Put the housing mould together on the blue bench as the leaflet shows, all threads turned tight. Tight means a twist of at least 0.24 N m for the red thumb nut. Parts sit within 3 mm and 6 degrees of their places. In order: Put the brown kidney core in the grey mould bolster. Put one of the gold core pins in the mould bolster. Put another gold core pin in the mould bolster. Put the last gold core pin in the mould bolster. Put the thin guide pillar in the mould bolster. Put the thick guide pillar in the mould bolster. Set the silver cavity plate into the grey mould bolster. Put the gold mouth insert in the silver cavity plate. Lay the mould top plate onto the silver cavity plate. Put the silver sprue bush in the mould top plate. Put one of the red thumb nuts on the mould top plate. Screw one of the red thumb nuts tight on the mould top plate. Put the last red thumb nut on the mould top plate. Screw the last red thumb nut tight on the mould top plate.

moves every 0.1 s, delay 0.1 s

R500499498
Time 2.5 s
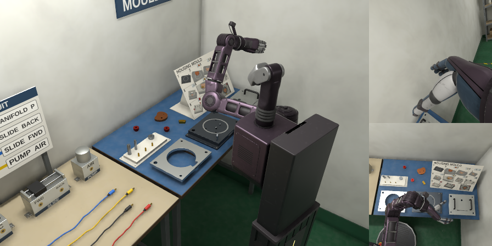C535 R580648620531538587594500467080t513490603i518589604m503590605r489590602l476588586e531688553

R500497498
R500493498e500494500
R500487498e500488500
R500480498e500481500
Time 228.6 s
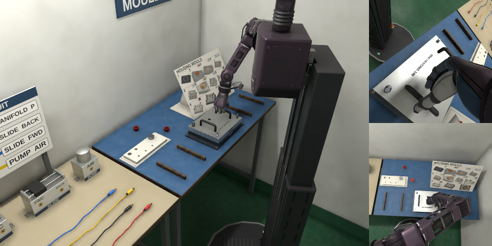C535 R552741620518594530451535420025t512494605i516531592m504533591r492532589l479541587e583633632

R498491495
hold
hold
R499500499
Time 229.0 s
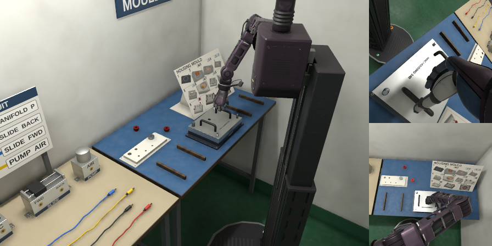C535 R551739619518594530451535420025t512494605i516531592m504533591r492532589l479541587e583632632

hold
Rt500506500i502527513m500524512r501496482l505490486
Rt500496499i504554514m501556515r500502469l504491468
Ri503552509r500503474l502496469
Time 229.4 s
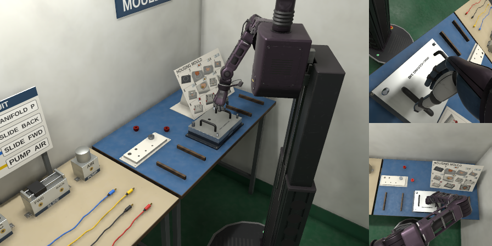C535 R551739619518594530451535420047t512496605i519556605m504556604r493529570l484531572e583632632

Ri501529500r499504488l499501480
Ri500511497m501511498l500501494
Rt500499500r499501497l500500496
hold
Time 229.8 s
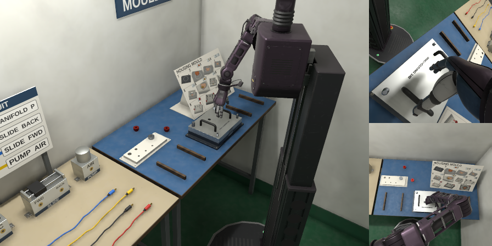C535 R551739619518594530451535420080t512490603i520588605m506589605r492533558l483532552e583632632

Rl500500499
Ri500501500r500500499l500500499
R498498498500501500500t500511501i500487501m500490500
R492495497499504500500t500513501i500484501m500487500
R484492494498507501500t500513500m500487500
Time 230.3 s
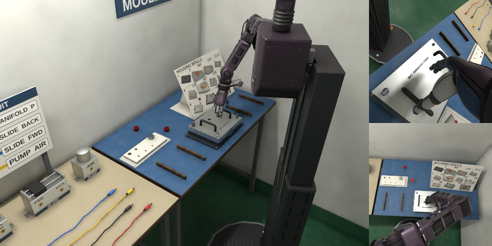C535 R550738619519594529449535421068t513498605i520577606m506581605r492534556l482533550e583631632

R472490491498512502500t500511500i500496500m500488500
R461489489497517503500t500506500i500496500m500495500
R452491487496520504500t500504500i500496500m500495500
R448494485496522504500t500508500i500496500r500500499
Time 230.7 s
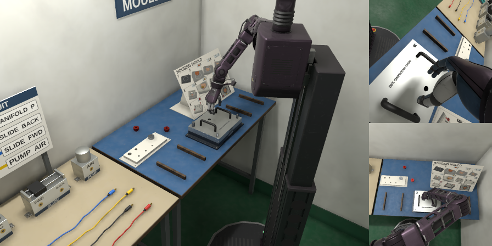C535 R535734615521596520432529433050t513508604i520571605m506571605r492534556l482533550e581634632

R445497485497523504500t500501500i500499500r500501500
R445500485497523505500r500501500
R445502484497523506500r500500501
R445502484498523506500
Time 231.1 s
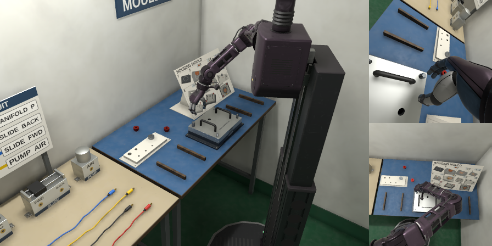C535 R513734609519598509412521458047t512510604i520570605m506569605r492534556l482533550e575645628

R444502484499523506500e477530483
R446502485499522506500
R452501486499520505500r500500499
R461500488500517505500
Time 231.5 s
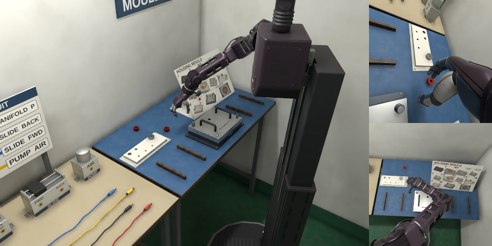C535 R491735603514599501402514486048t512509604i520570605m506569605r492534556l482533550e565657620

R473500491500512504500
R483500494501507503500
R493500497501503501500
hold
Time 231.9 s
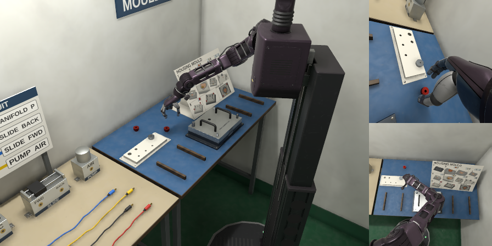C535 R482735601511599500401511498048t512509604i520570605m506569605r492534555l482533550e561662615

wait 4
R501500499
hold
hold
hold
R501503499
R501511499e500510499
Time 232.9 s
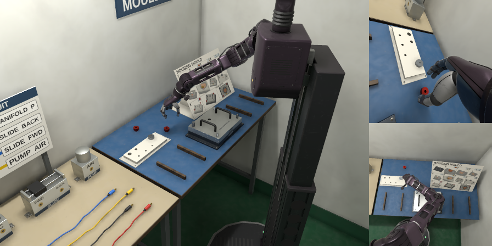C535 R483735601511599500401511498048t512509604i520570605m506569605r492534555l482533550e561662615

R500520498e500519499
R500525498e499524500
R500524499e500524500
R500521500e501522501
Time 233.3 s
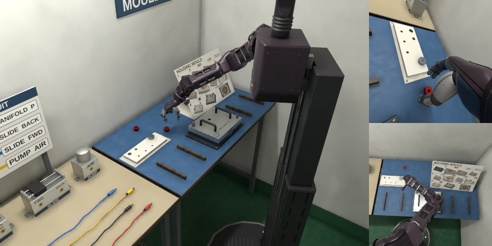C535 R483744601511599500401511498048t512509604i520570605m506569605r492534555l482533550e561671615

R500514499e501517502
hold
hold
hold
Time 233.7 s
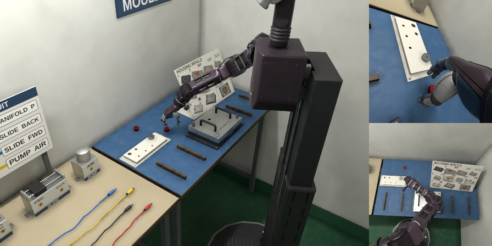C535 R483749601511599500401511498048t512509604i520570605m506569605r492534555l482533550e561675615

hold
hold
R493499497500503501500
R483498494500507502500
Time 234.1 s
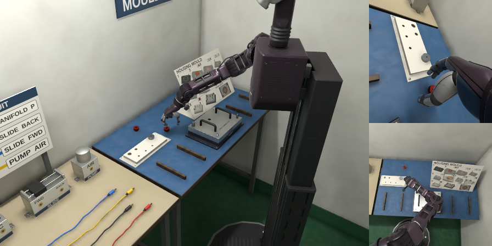C535 R482749600510599500401510500048t512509604i520570605m506569605r492534555l482533550e560676615

R469498490500513503500
R457500487501517505500
R453504485501520505500
R454508486501520505500
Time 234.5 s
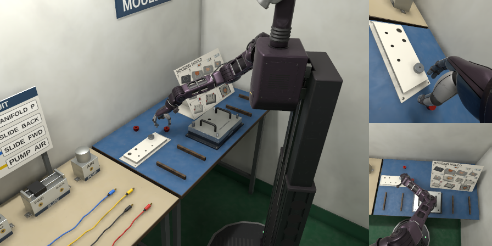C535 R466749596505600498402505521048t512509604i520570605m506569605r492534555l482533550e550683603

R466510489502515504500
R479509493502510503500
R492505497501505502500
R498502498
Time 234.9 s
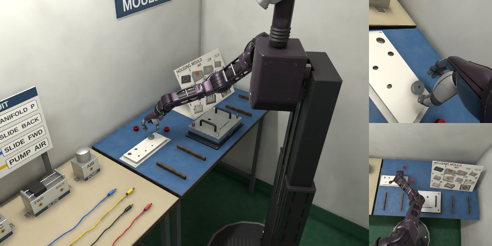C535 R456753593501600499407501537048t512509604i520570605m506569605r492534555l482533550e541685592

hold
hold
hold
hold
R501503500501501500500
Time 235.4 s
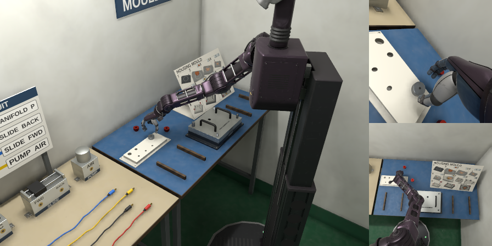C535 R456753593500600499407501537048t512509604i520570605m506569605r492534555l482533550e540686592

R501507500
R500511499
R500515499
R500516499501500501500
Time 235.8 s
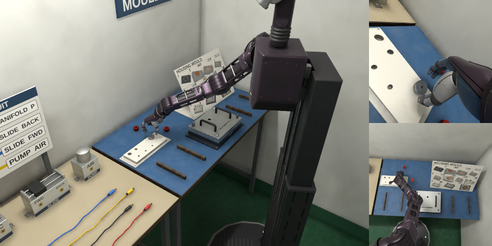C535 R455757593500600500407500538048t512509604i520570605m506569605r492534555l482533550e539686589

R501514499
R501510499
R501506499
hold
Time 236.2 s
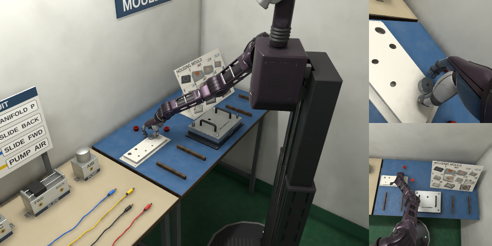C535 R456762593500600501407499538048t512509604i520570605m506569605r492534555l482533550e537687586

R501500499
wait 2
Rt500505500i500495500m500495500
hold
Rt500505500i500495500m500495500
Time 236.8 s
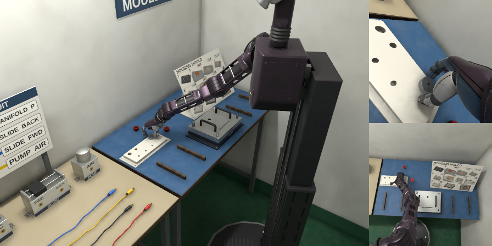C535 R456762593500600501407499538041t513512604i520566605m506566605r492534555l482533550e537687586

Rt500504500i500495500m500495500
Rt500504500i500495500m500495500
Rt500504500i500495500m500495500
Rt500504500i500495500m500495500
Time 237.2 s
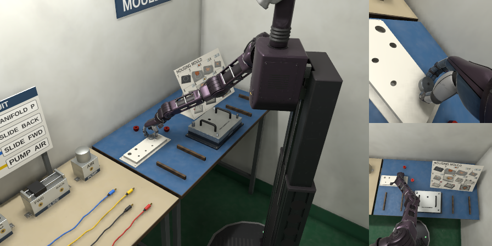C535 R456762593500600501407499538031t513517604i520561605m506560605r492534555l482533550e537687586

Rt500504500i500495500m499500500
Rt500507499i499496499m500497499
Rt502524493i498489497m499489496r500500498l500500499
Rt504537484i498482493m499481492l500500498
Rt505541480i498479492m499480491r500500497
